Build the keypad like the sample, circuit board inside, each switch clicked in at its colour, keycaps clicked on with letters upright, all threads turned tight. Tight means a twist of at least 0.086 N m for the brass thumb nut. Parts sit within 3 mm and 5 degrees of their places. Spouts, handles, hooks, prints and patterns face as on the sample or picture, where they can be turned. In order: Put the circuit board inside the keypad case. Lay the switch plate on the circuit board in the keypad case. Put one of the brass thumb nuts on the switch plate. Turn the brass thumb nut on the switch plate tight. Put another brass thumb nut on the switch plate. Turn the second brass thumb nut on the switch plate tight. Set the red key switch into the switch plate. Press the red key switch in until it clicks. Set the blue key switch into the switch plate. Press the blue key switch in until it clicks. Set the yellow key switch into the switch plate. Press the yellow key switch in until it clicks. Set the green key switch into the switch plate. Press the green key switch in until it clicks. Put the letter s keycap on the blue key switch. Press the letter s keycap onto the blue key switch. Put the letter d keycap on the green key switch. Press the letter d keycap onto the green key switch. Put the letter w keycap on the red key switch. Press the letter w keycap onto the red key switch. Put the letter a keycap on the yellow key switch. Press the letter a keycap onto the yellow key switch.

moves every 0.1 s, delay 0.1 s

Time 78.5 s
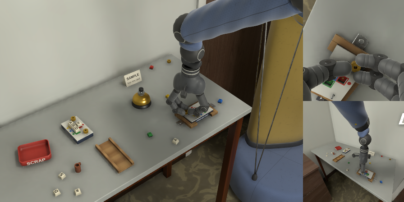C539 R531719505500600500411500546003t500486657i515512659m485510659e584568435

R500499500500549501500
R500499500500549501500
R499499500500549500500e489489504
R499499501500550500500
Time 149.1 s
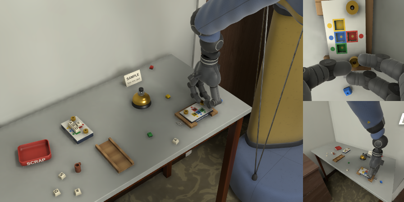C539 R548718519500600500453500588000t500485659i515516661m485499655e573561440

R501500499500546500500t500518489i500480490m500497499e498496501
R501500499500546501500
R500500499500546500500e495494502
R500500499500546500500
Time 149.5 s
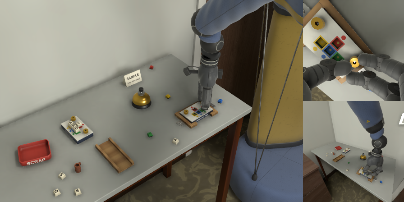C539 R548718518500600500519500598000t500486660i515516662m485499655e572558440

R499500499500546500500
R499500499500546500500e494496503
R499500500499546501500
R499500500499545501500e491496504
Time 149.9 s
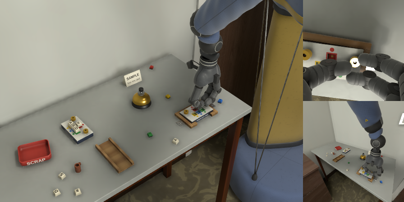C539 R547718517500600500577499564000t500486660i515517662m485499655e570555441

R499500500500546500500
R499500500500546500500
R498500500500546501500e491496505
R498500501500546501500i500479488
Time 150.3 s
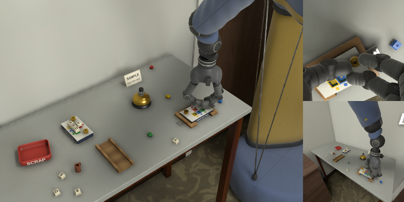C539 R546718517500600500600500501000t500486660i515517662m485499655e567553443

R498500501499546501500i500478488m500495497
R498500502499545501500
R498500502500546500500e489497506
R498500503500546500500
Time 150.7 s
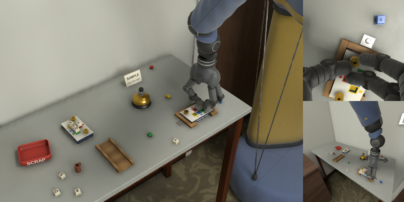C539 R545718517500600500578500438000t500486660i515517662m485499655e563551445

R499500503500546501500e491497505
R499500503500546501500
R499500503500545501500
R499500503500540501500e491497505
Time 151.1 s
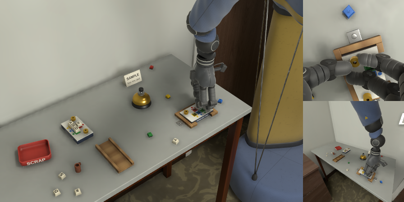C539 R544718518500600500520500402000t500486660i515517662m485499655e558548448

R499500503500533501500
R499500502500519500500
R499500501500507500500
hold
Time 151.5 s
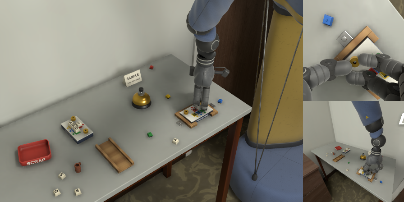C539 R544718519501600500481500402000t500486660i515516662m485499655e555547450

hold
Rt500514491i500483491m500497498
R499500501500498501500t500505497i500494497m500499499
R499500500500496501500t500499500i500501500m500501500
R499500500500496500500t500498500i500502500m500502500
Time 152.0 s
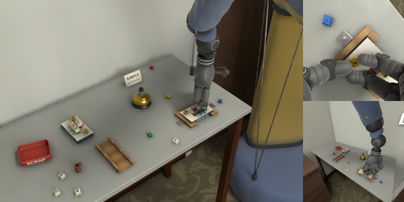C539 R544718519500600500482500402000t500486660i515516662m485499656e555547450

R499500501500496500500t500496500i500504500m500504500
R500499501500495500500t500495500i500505500m500505500
R501499501500485500500t500493499i500507499m500515502
R501498500500476500500t500497499i500503499m500515504
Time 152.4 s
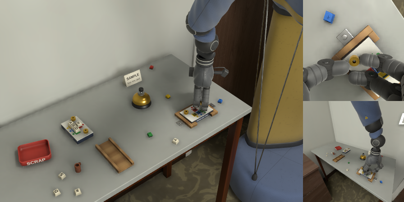C539 R544718518500600500490500401008t500481660i515520662m485503655e556547450

R501498500500482500500i500499499m500513504
R501499500500493500500i500496499
hold
Rm500502501
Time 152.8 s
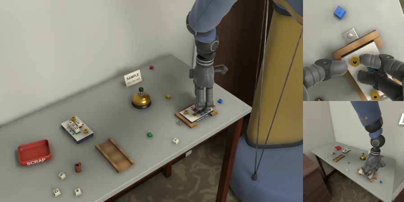C539 R544718518500600500511500401017t500479659i515520661m485517659e557548449

Rt500506500i500495500m500496501
R502498500i500495500
R503498500500501500500i500495500m500495500
R502499500t500504500i500494500m500494500
R501499501500501500500t500499499i500499499m500494499
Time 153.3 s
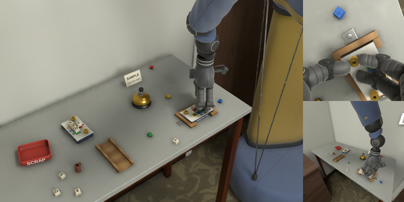C539 R544718518500600500511500401008t500484659i515516661m485514660e558548448

R501499501500502500500t500499499m500495500
R501499501500505500500t500503498i500496498m500498499
R501499502500516501500t500509495i500491496m500495496
R501499503500527501500t500515491i500487493m500491493
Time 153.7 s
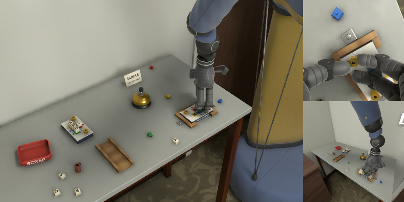C539 R544718518500600500507500400006t500483659i515515660m485509660e558548448

R501499503499532500500t500517490i500485492m500490494e490498505
R501499503499533500500t500517489i500483491
R501499502500534500500t500517489m500496499e492496505
R502499502500531501500
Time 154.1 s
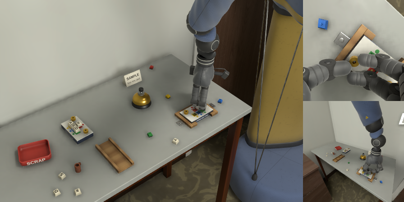C539 R544718519500600500464500407000t500485659i515516661m485500654e555547450

R501499501500519501500
R501500500500507500500
R500500500
hold
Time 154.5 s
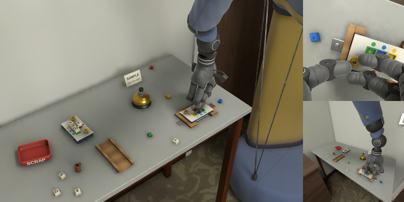C539 R545718520500600500438500421000t500485659i515516661m485500655e554546451

Rt500513492i500486493
Rt500504498i500495498m500499500
Rt500499500i500501500m500501500
Rt500498500i500502500m500502500
Rt500496500i500504500m500504500
